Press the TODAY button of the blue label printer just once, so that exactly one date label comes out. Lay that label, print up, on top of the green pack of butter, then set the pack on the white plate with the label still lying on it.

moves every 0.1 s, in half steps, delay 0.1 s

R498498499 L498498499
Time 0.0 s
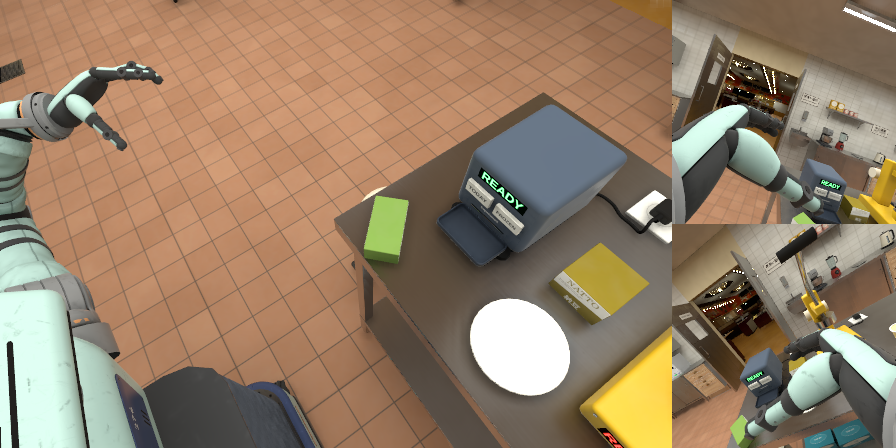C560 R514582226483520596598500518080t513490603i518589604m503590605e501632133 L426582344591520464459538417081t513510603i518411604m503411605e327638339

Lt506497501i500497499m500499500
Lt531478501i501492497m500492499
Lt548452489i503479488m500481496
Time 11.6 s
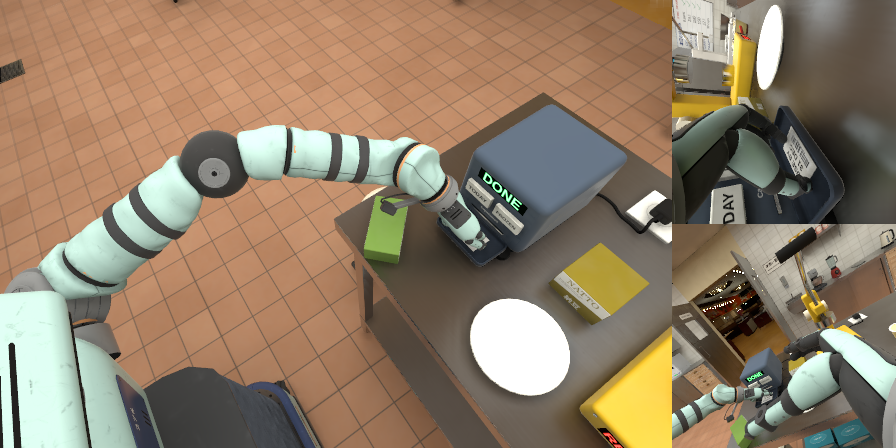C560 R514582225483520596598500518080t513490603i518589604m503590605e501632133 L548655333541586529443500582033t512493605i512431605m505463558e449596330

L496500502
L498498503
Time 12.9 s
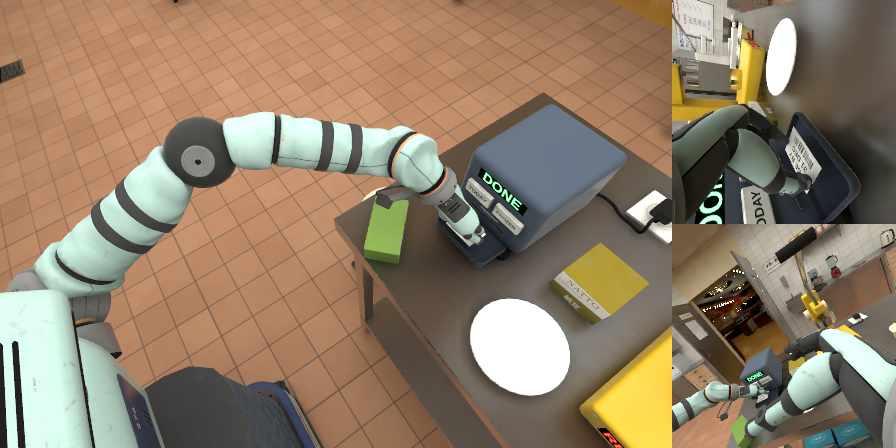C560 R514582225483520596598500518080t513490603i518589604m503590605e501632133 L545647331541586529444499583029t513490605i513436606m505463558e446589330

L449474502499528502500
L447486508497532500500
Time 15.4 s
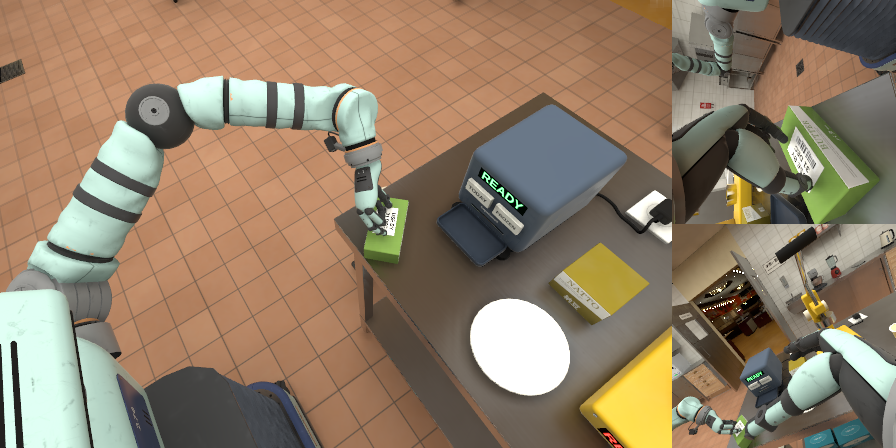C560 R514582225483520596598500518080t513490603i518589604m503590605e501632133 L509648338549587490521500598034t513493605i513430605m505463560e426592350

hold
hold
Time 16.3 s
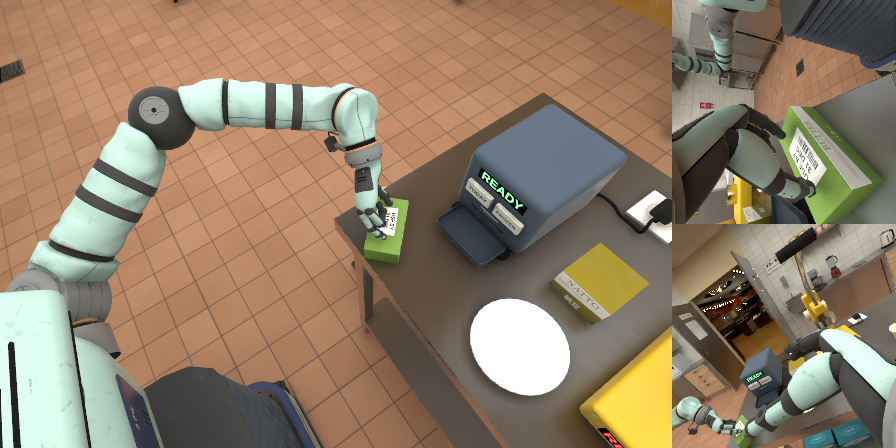C560 R514582225483520596598500518080t513490603i518589604m503590605e501632133 L509648338549587490521500598041t513497605i513425605m505463562e425595353

Le497554518
Le499556514
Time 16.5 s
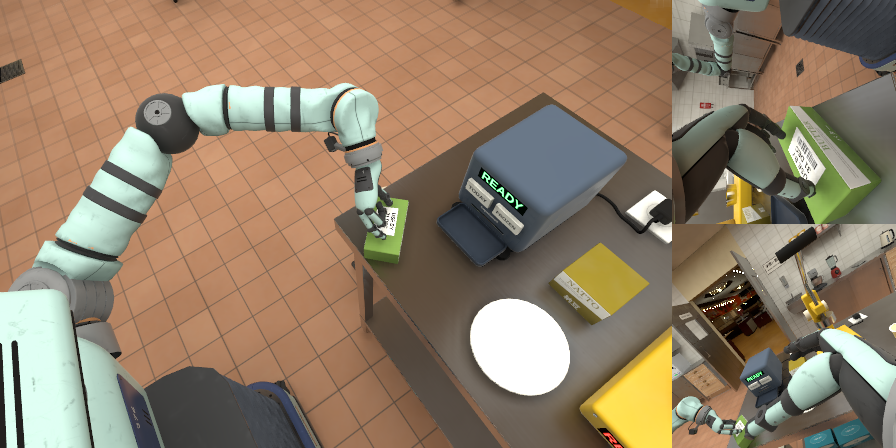C560 R514582226483520596598500518080t513490603i518589604m503590605e501632133 L509648338549587490521500598041t513497605i513425605m505463562e424601355

L497496500501500498500e505554511
L497498500e507558507
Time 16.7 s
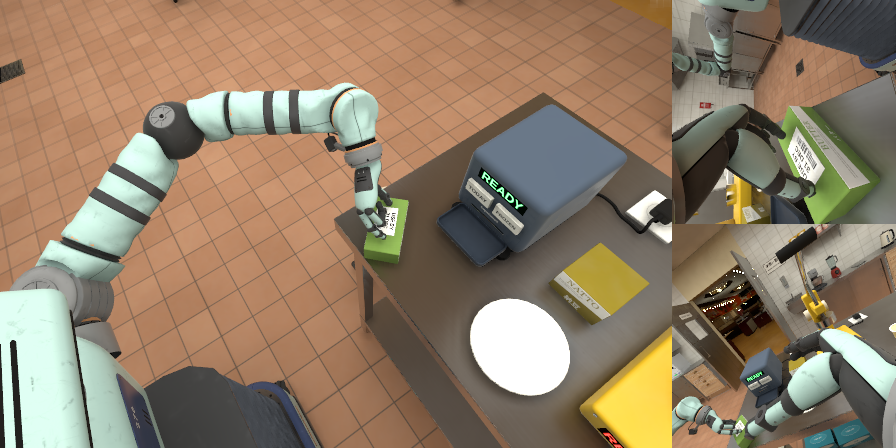C560 R514582226483520596598500518080t513490603i518589604m503590605e501632133 L509648338549587490521500598041t513497605i513425605m505463562e423607357

Le508560503
Le513560499
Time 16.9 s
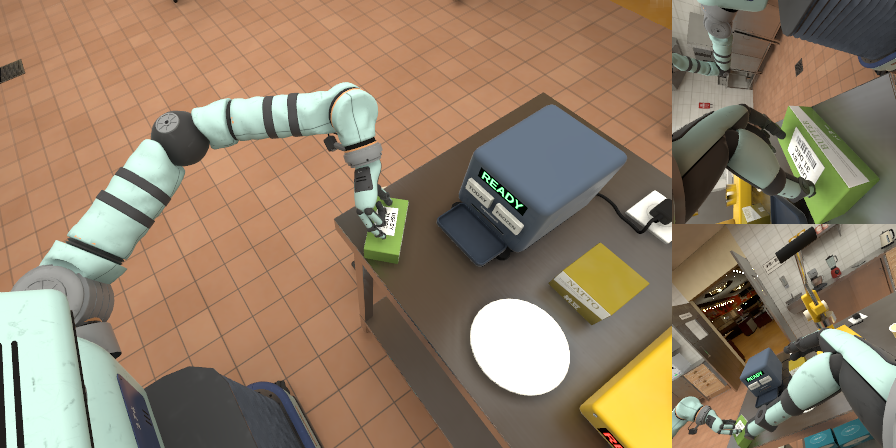C560 R514582225483520596598500518080t513490603i518589604m503590605e501632133 L509648338549587490521499598041t513497605i513425605m505463562e423613358

Le516558495
L498496499t500502500i500498500e517556490
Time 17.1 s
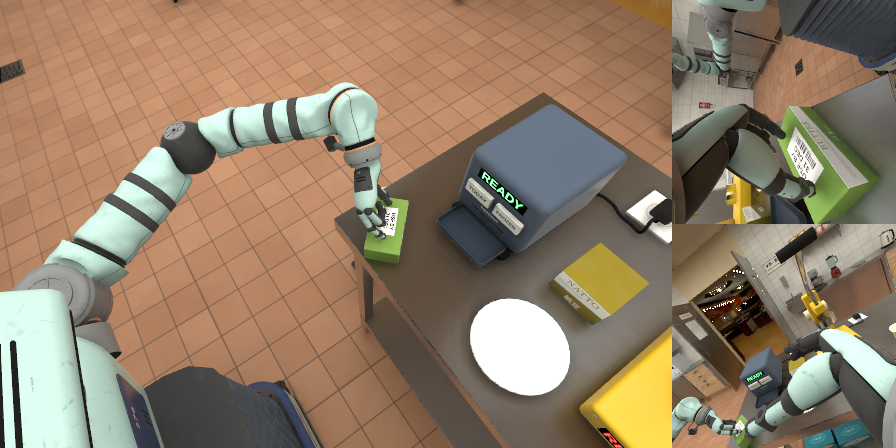C560 R514582226483520596598500518080t513490603i518589604m503590605e501632133 L509648338549587490521500598041t513497605i513425605m505463562e424619359

L498486499500494500500t500508500i500492500e510536493
L497478498497486500500t500512499i500487499
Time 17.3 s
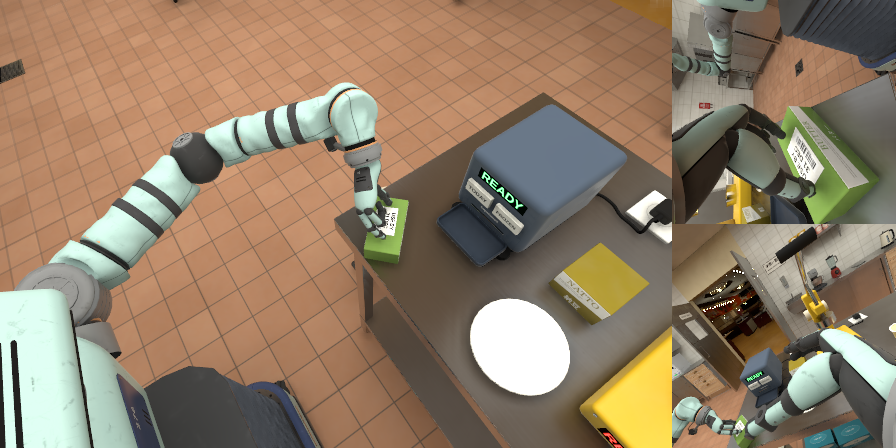C560 R514582226483520596598500518080t513490603i518589604m503590605e501632133 L509648338549587490521500598041t513497605i513424605m505463562e425626358

L497478498496476499500t500511498
L497486498496470499500i500495499
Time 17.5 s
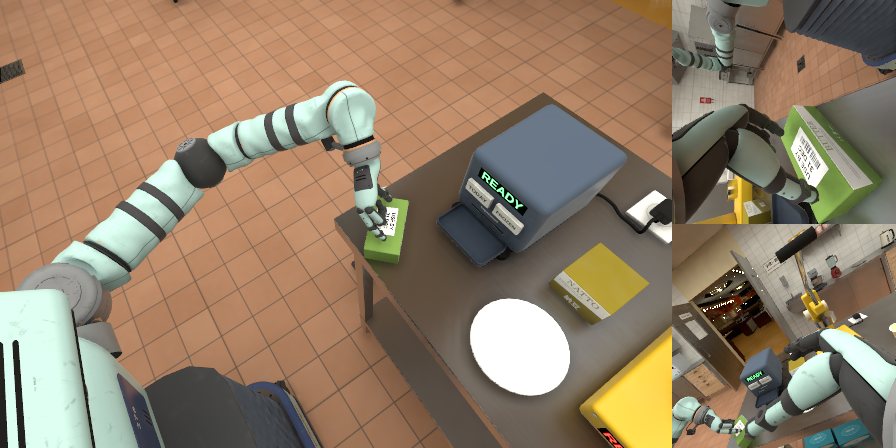C560 R514582226483520596598500518080t513490603i518589604m503590605e501632133 L509646338549587492516501599052t513504605i513416605m505463562e425627358

L497492498496468502500
L497494498496466502500t500501500
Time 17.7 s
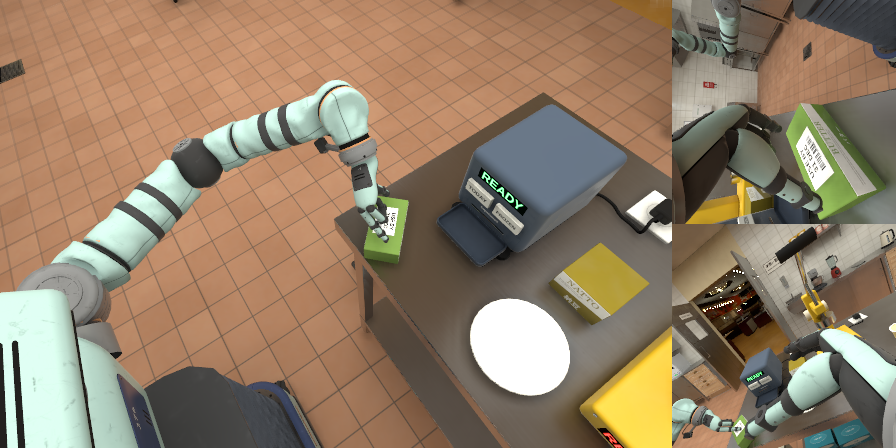C560 R514582225483520596598500518080t513490603i518589604m503590605e501632133 L509645338550587496504502600060t513510603i513411604m505463562e422629359

L498494499494460501500
L500494497493452500500
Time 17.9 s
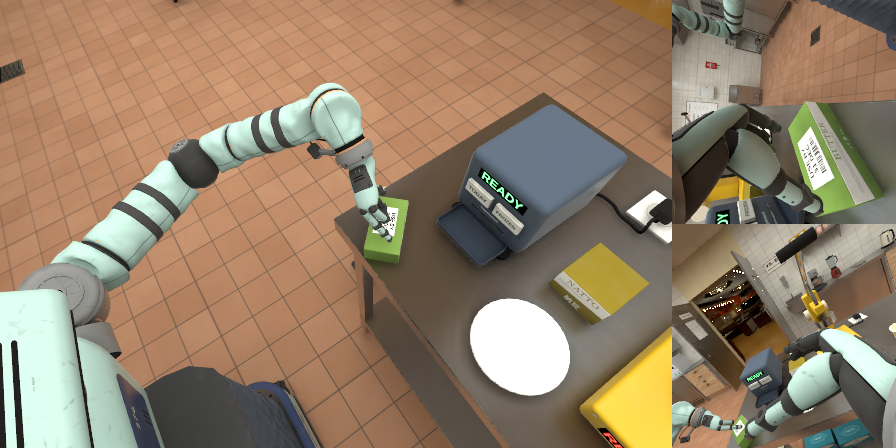C560 R514582226483520596598500518080t513490603i518589604m503590605e501632133 L509645338549587501491503600061t513511603i513411604m505463562e420630360

L498494496492446501500
L498494496492442501500
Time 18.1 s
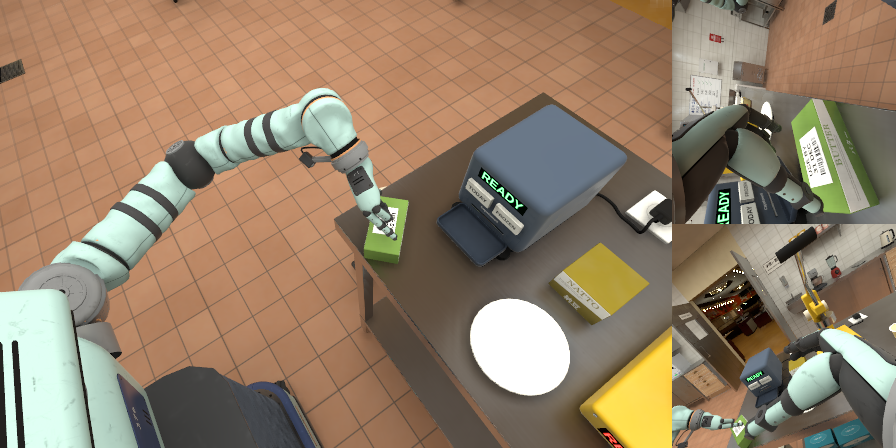C560 R514582226483520596598500518080t513490603i518589604m503590605e501632133 L510644338548587508473506596061t513511603i513411604m505463562e417632361

L498494496492442501500
L498494496490442503500
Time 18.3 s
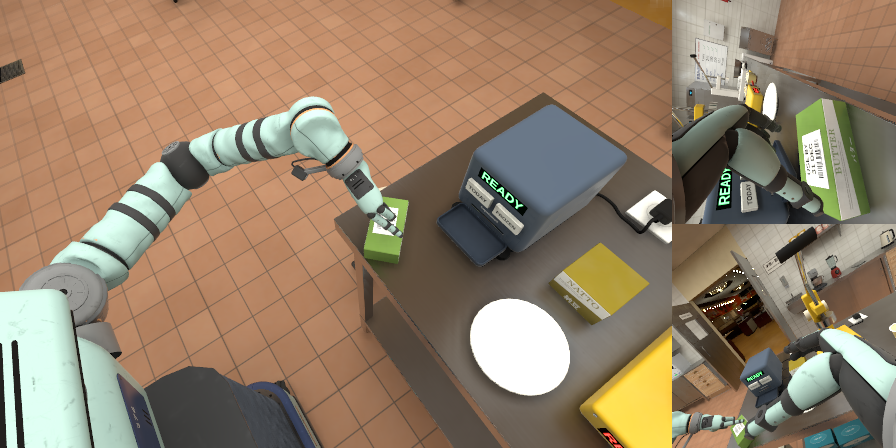C560 R514582226483520596598500518080t513490603i518589604m503590605e501632133 L510644338545588516453508588061t513511603i513411604m505463562e414633362

L500496497490440503500e501506498
L501496496492440501500
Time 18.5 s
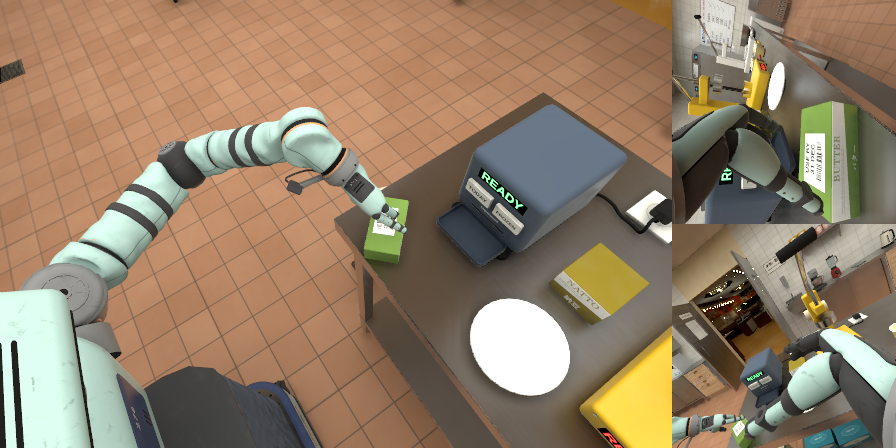C560 R514582226483520596598500518080t513490603i518589604m503590605e501632133 L509644338540589522435510575061t513511603i513411604m505463562e413633363

L501496496492444501500
L500496497492448501500
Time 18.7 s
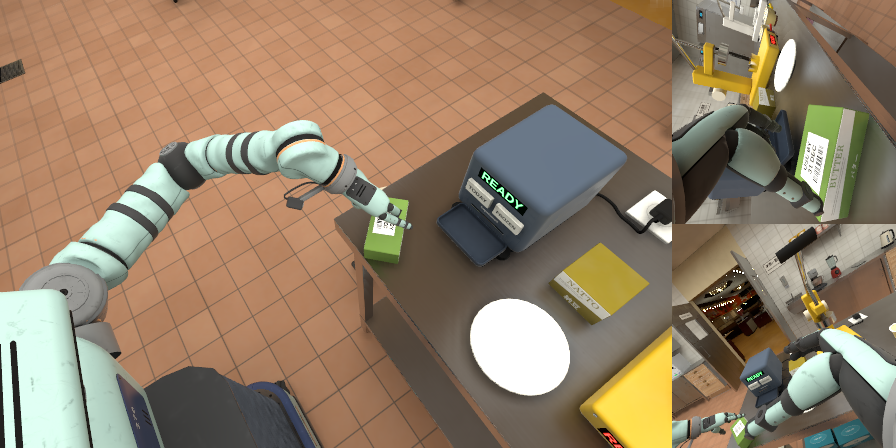C560 R514582226483520596598500518080t513490603i518589604m503590605e501632133 L510644337533590528419512558061t513511603i513411604m505463562e414634362

L498496499494458501500e519500494
L498496499497472500500
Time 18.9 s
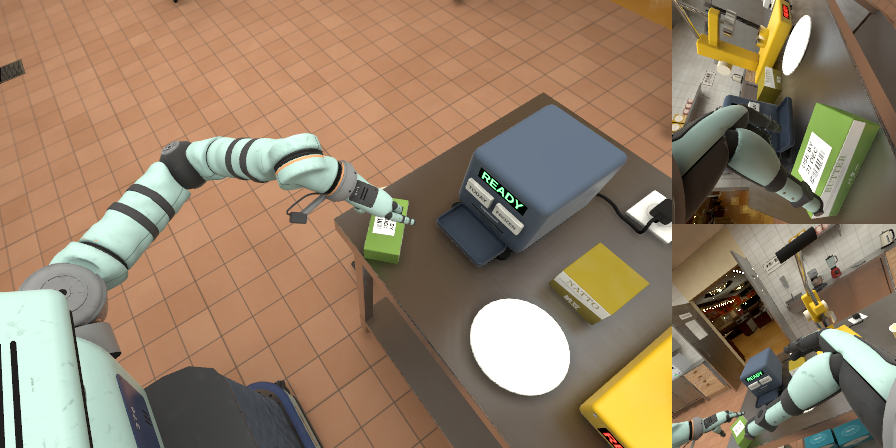C560 R514582225483520596598500518080t513490603i518589604m503590605e501632133 L510644337527591531409513540061t513511603i513411604m505463562e415633362

L498496499
L497496500498496499500
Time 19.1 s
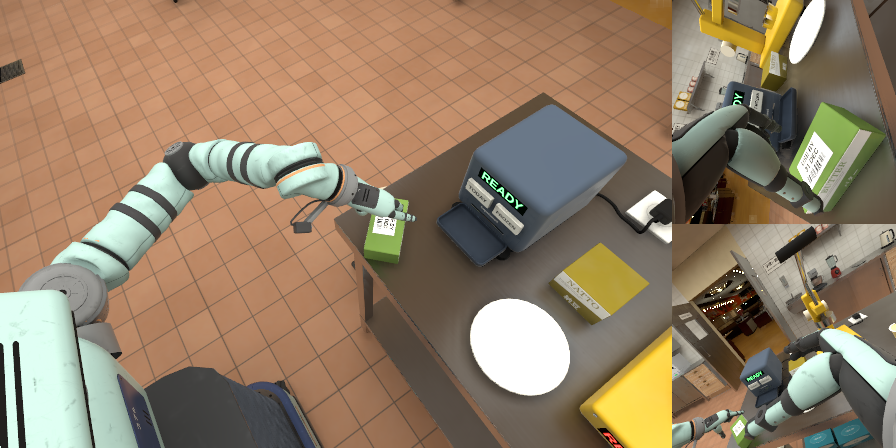C560 R514582225483520596598500518080t513490603i518589604m503590605e501632133 L510644337523592533405513529061t513511603i513411604m505463562e417633361

hold
hold
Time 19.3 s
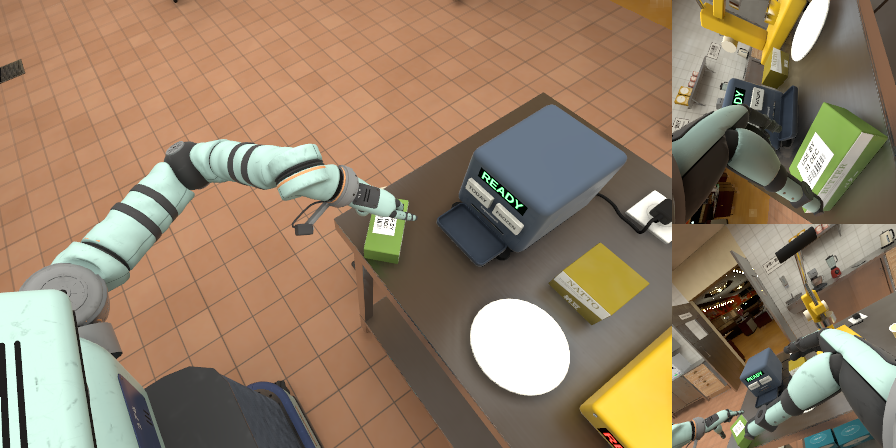C560 R514582225483520596598500518080t513490603i518589604m503590605e501632133 L510644337523592533405514528061t513511603i513411604m505463562e417633361

hold
Li501500500m500500502
Li502500500m499498515
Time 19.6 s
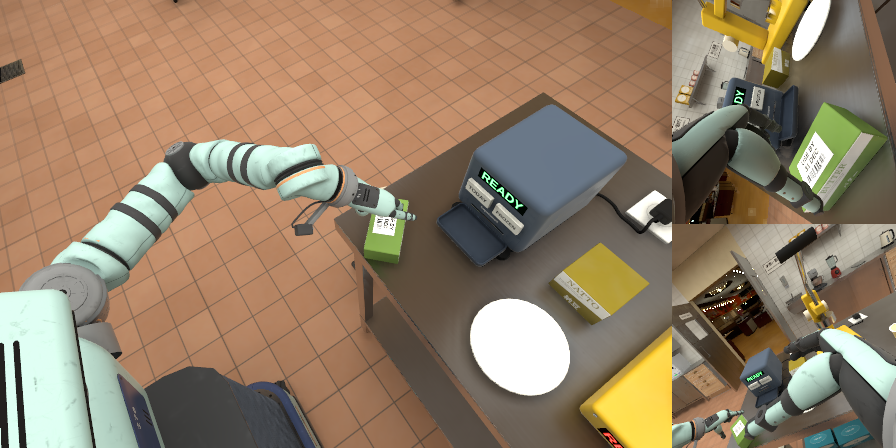C560 R514582225483520596598500518080t513490603i518589604m503590605e501632133 L510644337523592533405514527061t513511603i513411604m505463562e417633361

Li504499500m498485532
Li504498500m498457538
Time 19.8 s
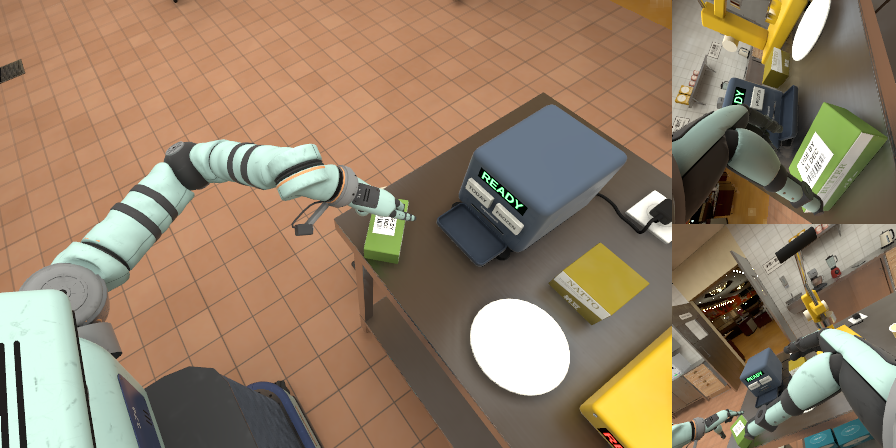C560 R514582225483520596598500518080t513490603i518589604m503590605e501632133 L510644337523592533405514528060t513510603i514413605m505463572e417633361

Lm499454527
hold
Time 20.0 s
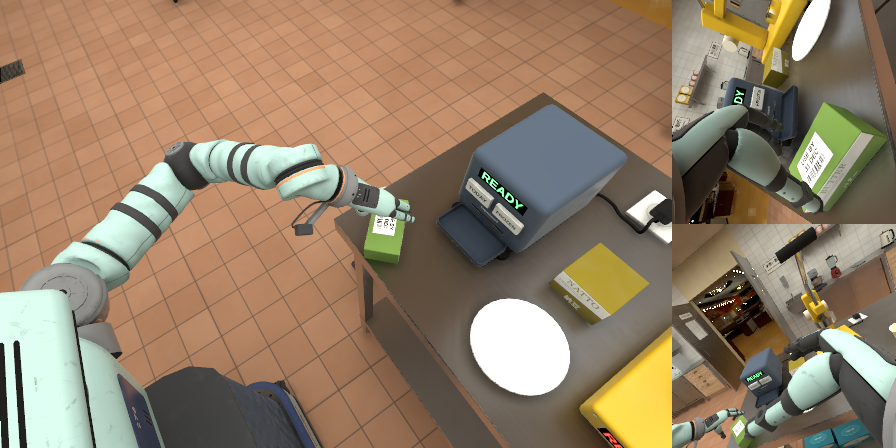C560 R514582225483520596598500518080t513490603i518589604m503590605e501632133 L510644337523592533405514528073t513510603i517412604m503438602e417633361

Lm501482501
Lm500491499
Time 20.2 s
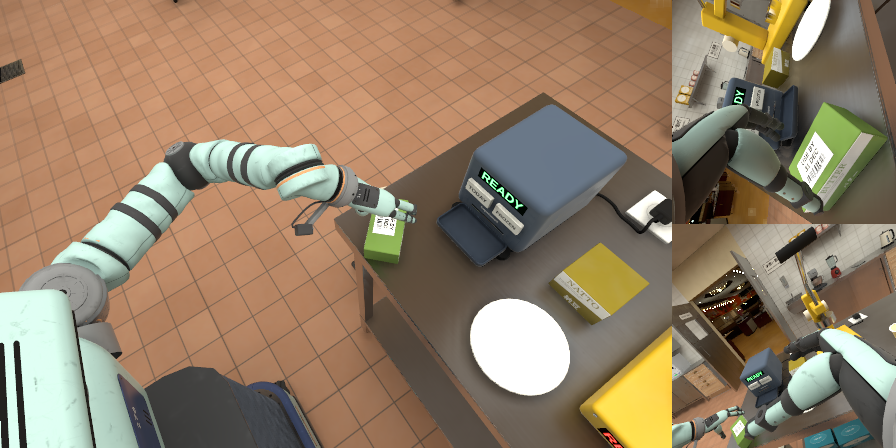C560 R514582225483520596598500518080t513490603i518589604m503590605e501632133 L510644337523592533405514528081t513510603i517411604m503417606e417633361

Lt500499500i500504501m500500499
L497512498i500503501m500499499
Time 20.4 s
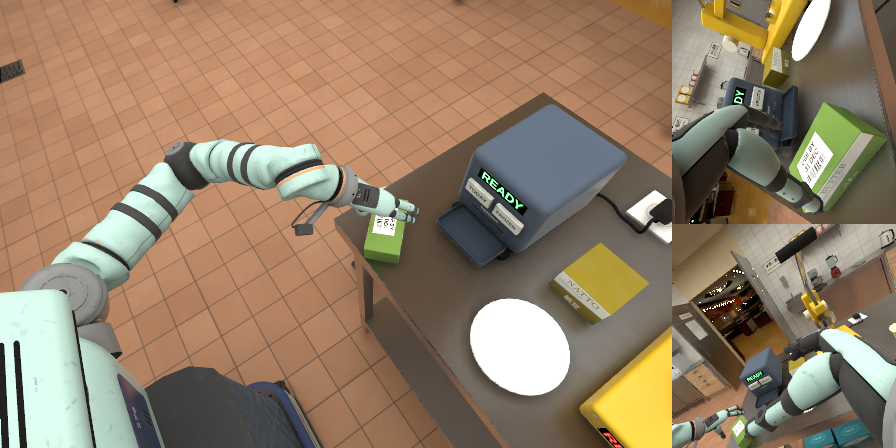C560 R514582225483520596598500518080t513490603i518589604m503590605e501632133 L510644337523592533405514528081t513510603i517411604m503411606e417633361

L496530495t500492502i500507502m500504500
L498534496t500497501i500502500m500502500
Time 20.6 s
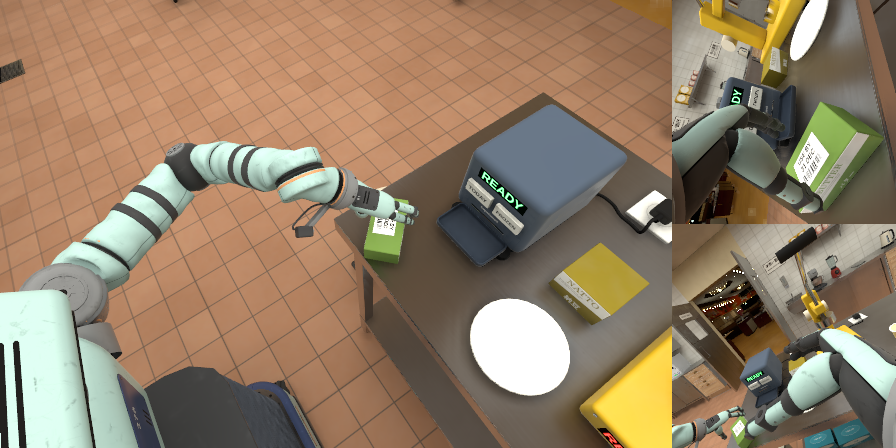C560 R514582225483520596598500518080t513490603i518589604m503590605e501632133 L509646337523592533405514527081t513509603i517414605m503413605e417634361

L498532499
L497530498
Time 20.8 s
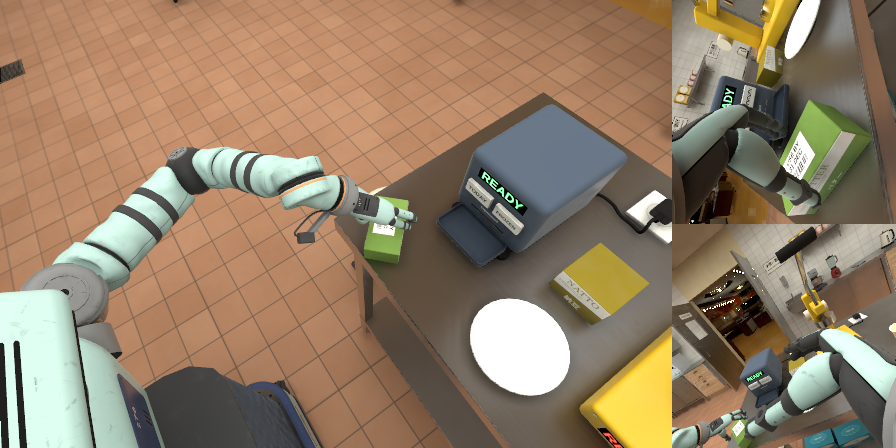C560 R514582225483520596598500518080t513490603i518589604m503590605e501632133 L510650336523592533405514528078t513506605i517417606m503415605e416636361

L497524498
L497514500i500499500
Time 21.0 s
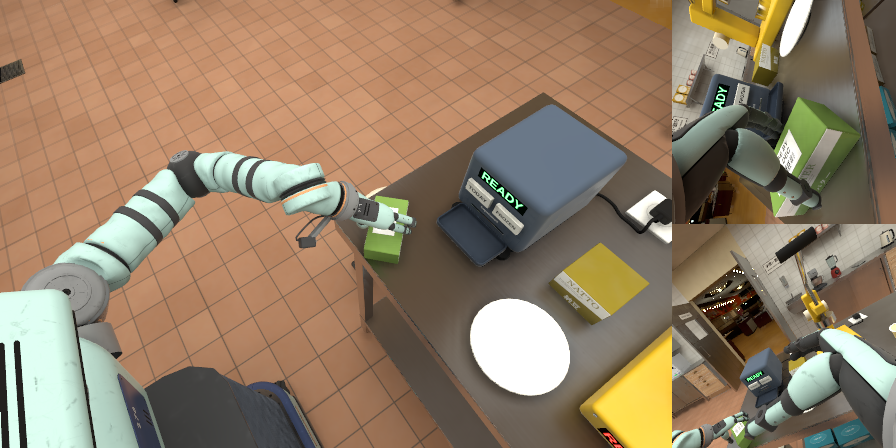C560 R514582226483520596598500518080t513490603i518589604m503590605e501632133 L509653336523592533405514528079t513506604i517416605m503415605e416639361

L497504500
hold
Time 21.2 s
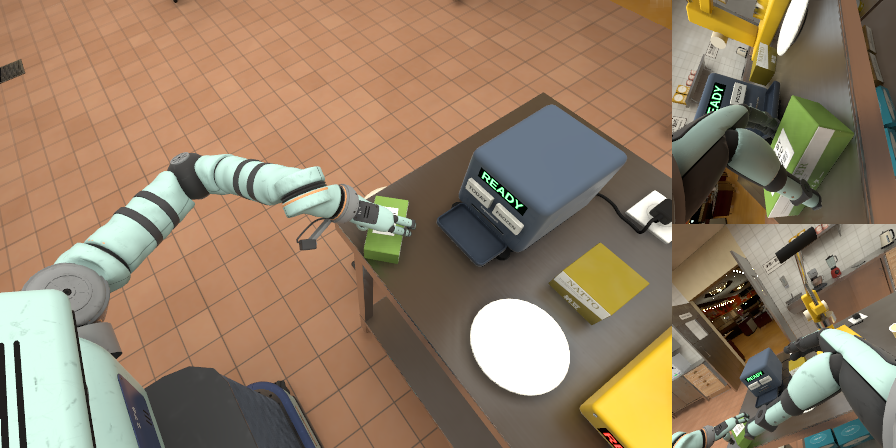C560 R514582225483520596598500518080t513490603i518589604m503590605e501632133 L509655336523592533405514528079t513507604i517415605m503415605e415640361

Lt500498500i500503500m500502500
L497498500t500495500i500506500m500505500
Lt500495500m500505500
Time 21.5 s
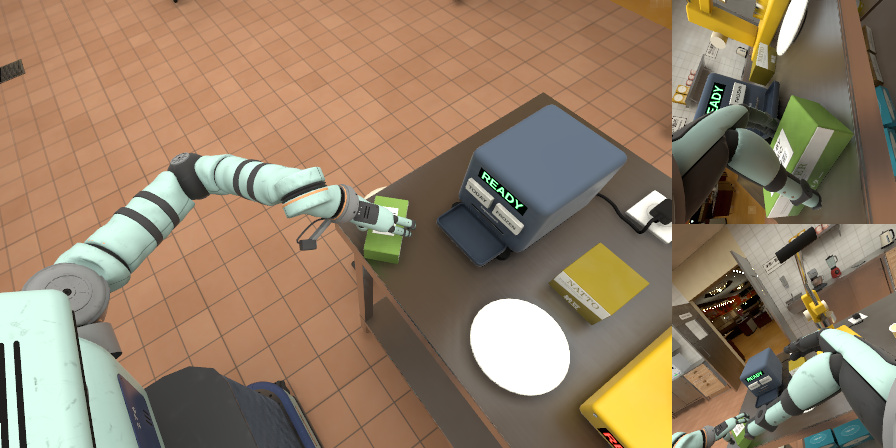C560 R514582225483520596598500518080t513490603i518589604m503590605e501632133 L510655336523592533405514528078t513506604i517416605m503415605e415640361

Lt500495500i501500500m500505500
Lt500495500i500498500m500505500
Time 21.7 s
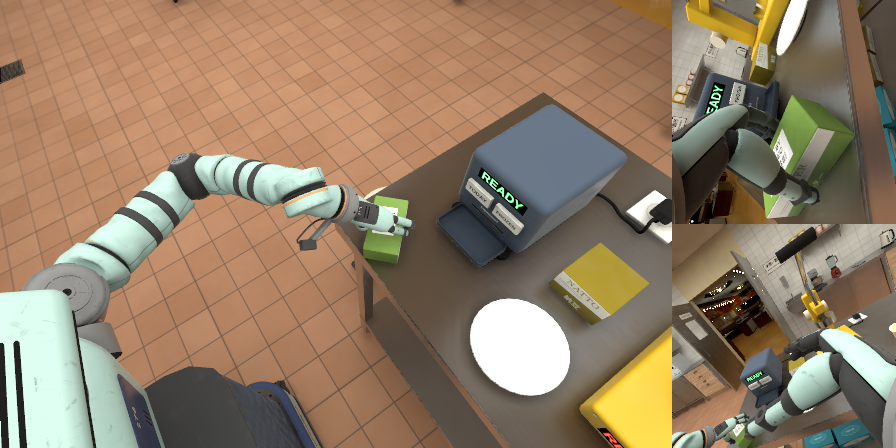C560 R514582225483520596598500518080t513490603i518589604m503590605e501632133 L510655336523592533405514528071t513502605i517420605m503419605e415640361

Lt500495500m500505500
Lt500495500m499500500
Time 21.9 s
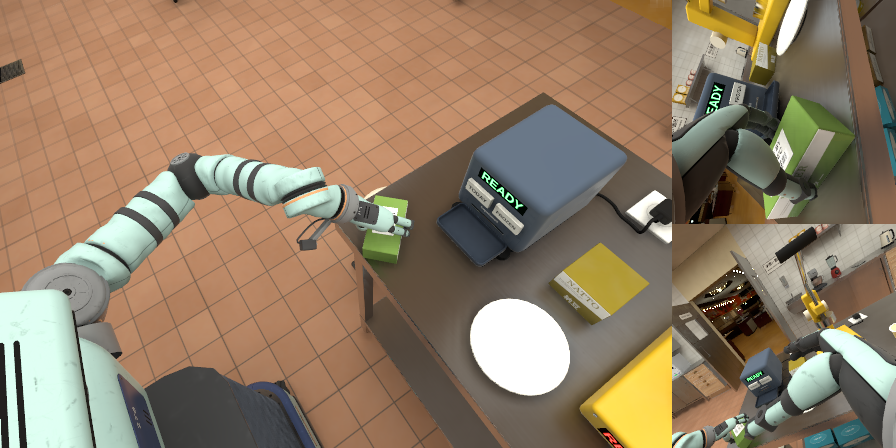C560 R514582225483520596598500518080t513490603i518589604m503590605e501632133 L510655336523592533405514528067t513499605i518418605m504422605e415640361

Lt500498500i500503500m500501500
Lt500492500i500508501m500503500
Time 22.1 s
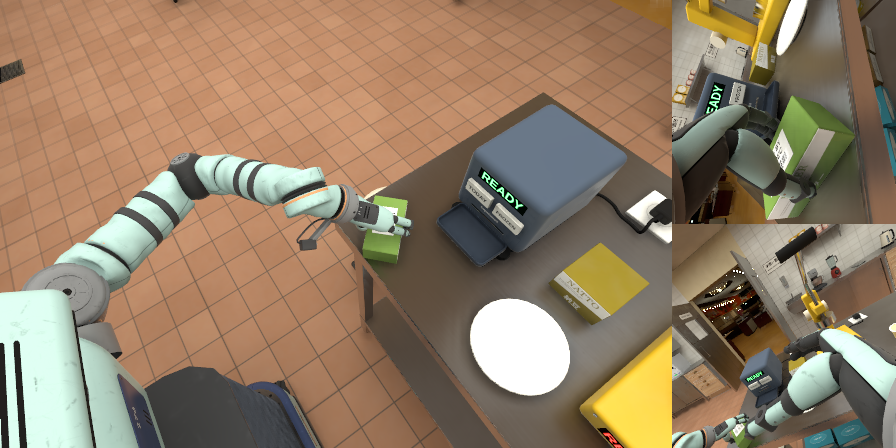C560 R514582225483520596598500518080t513490603i518589604m503590605e501632133 L509655336523592533405514528066t513498605i518418605m503422605e415640361

Lt500486500i500511501m501507500
Lt500484500i500510501m500507500
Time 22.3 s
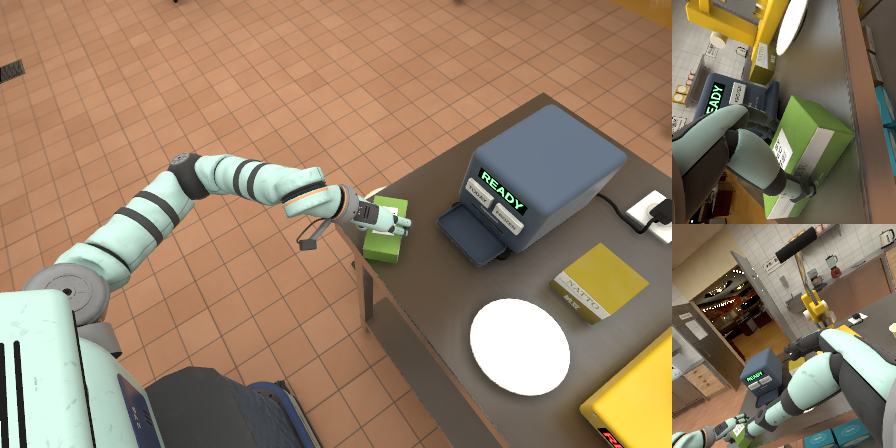C560 R514582225483520596598500518080t513490603i518589604m503590605e501632133 L509655336523592533405514528063t513497604i518422605m503422605e415640361

Lt500483499i500510500m500509499
Lt501483499
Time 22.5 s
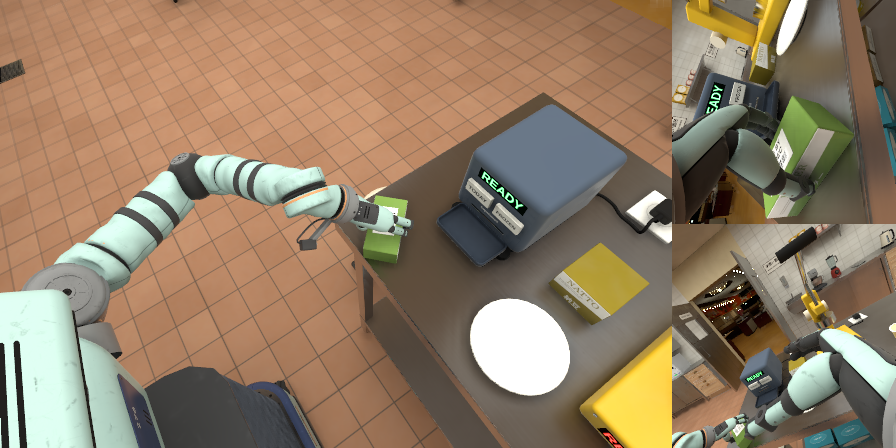C560 R514582225483520596598500518080t513490603i518589604m503590605e501632133 L509655336523592533405514528060t513495605i518423606m503423605e415640361

hold
hold
hold
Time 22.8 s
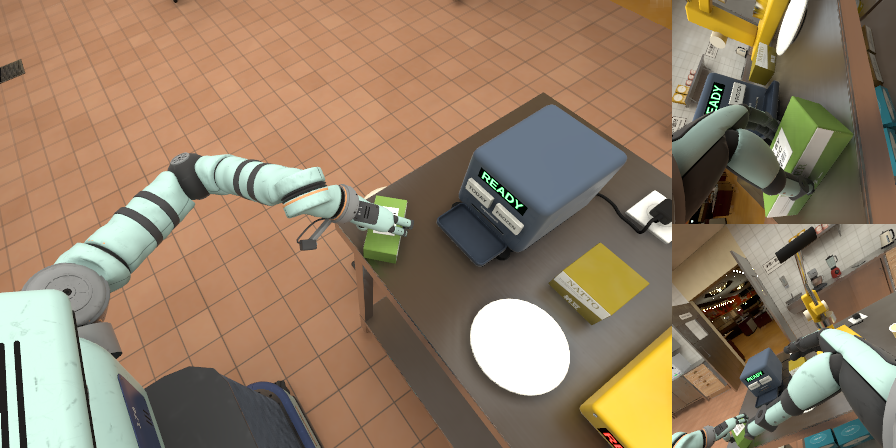C560 R514582225483520596598500518080t513490603i518589604m503590605e501632133 L510655336523592533405514528058t513495605i518424605m503424605e415640361

hold
hold
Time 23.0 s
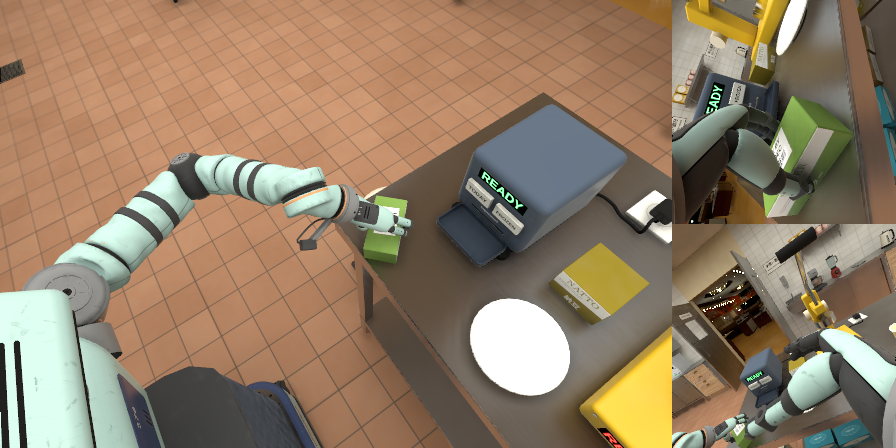C560 R514582225483520596598500518080t513490603i518589604m503590605e501632133 L510655336523592533405514528058t513495605i518425605m503424605e415640361

L497472500
L500448497
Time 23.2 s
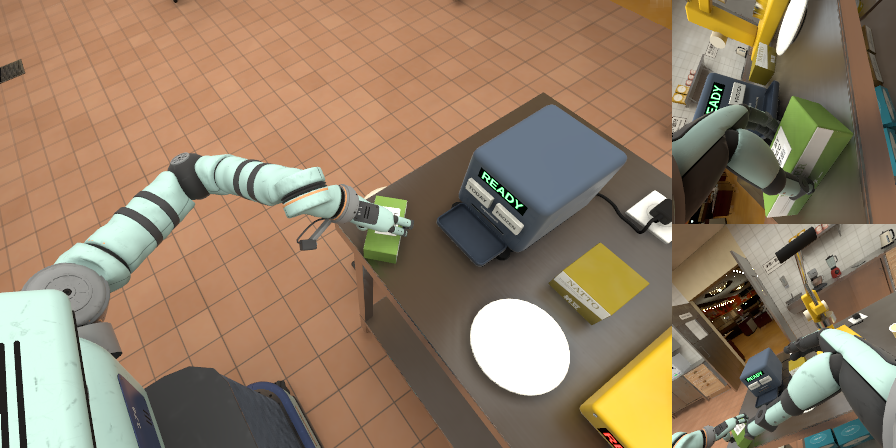C560 R514582225483520596598500518080t513490603i518589604m503590605e501632133 L510655336523592533405514528058t513494605i518425605m503424605e415640361

L509442487500502500500
L520448472500506500500
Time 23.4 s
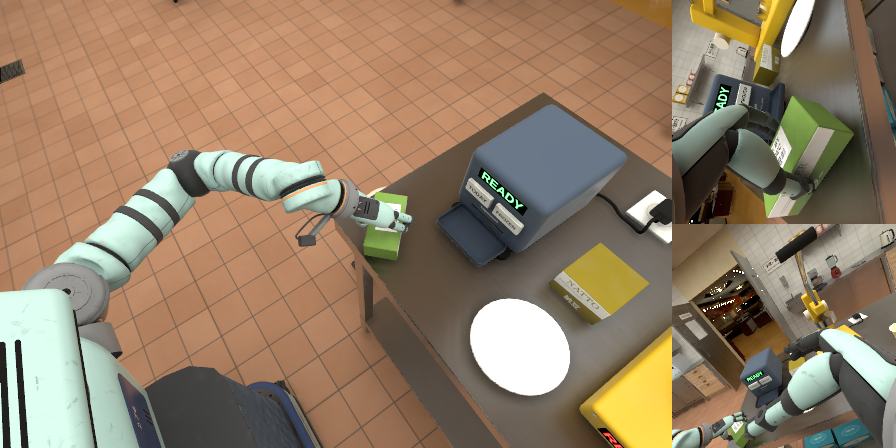C560 R514582226483520596598500518080t513490603i518589604m503590605e501632133 L510650336523592533405514528058t513495605i518425605m503424605e416637361

L540466452500512500500
L557486435500516500500
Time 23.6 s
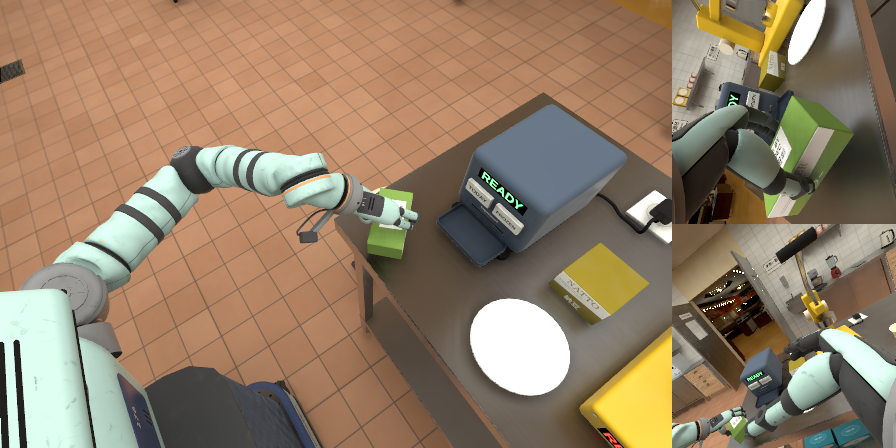C560 R514582226483520596598500518080t513490603i518589604m503590605e501632133 L512645333523592532405513530058t513495605i518425605m503425605e420634360

L566494427501520498500
L568496423501520498500e570494452
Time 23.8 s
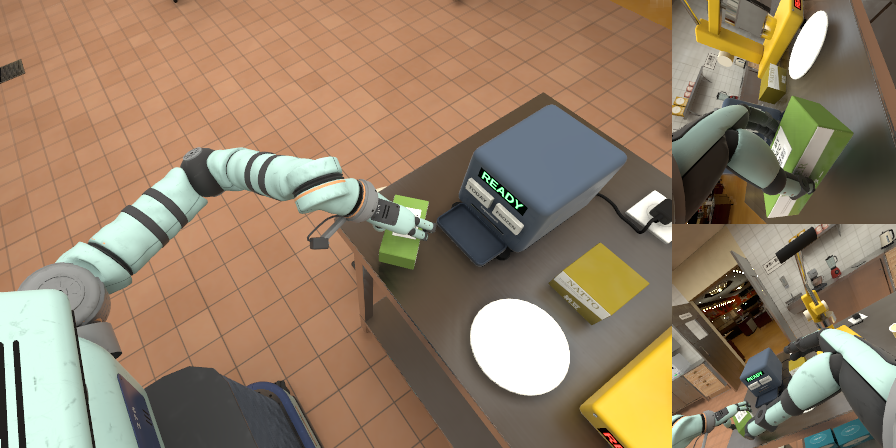C560 R514582226483520596598500518080t513490603i518589604m503590605e501632133 L519643327524592531407513535058t513495605i518425605m503425605e428633356

L566498422500520497500e567494445
L566498422500520497500
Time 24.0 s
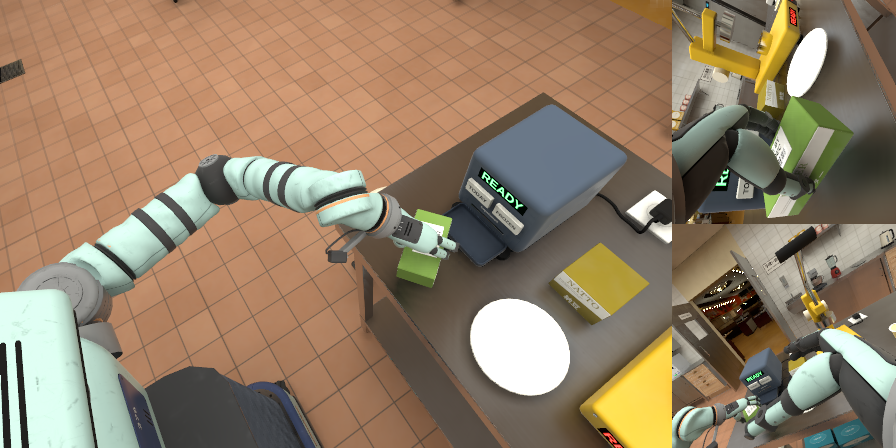C560 R514582226483520596598500518080t513490603i518589604m503590605e501632133 L527643318527592529410513542058t514495605i518425605m503425605e436632351

L566498422498520499500
L566498422498520499500
